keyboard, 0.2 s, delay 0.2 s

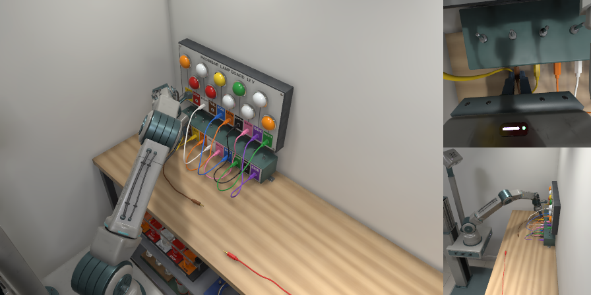R -146 917 1090, 23 94 24, 73 -1 -68, 11. Base. Camera 960, 1 68 74, 100 -1 0

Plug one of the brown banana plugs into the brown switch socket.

> d4 w3 i1 l1 x11 B 0 0 0.1
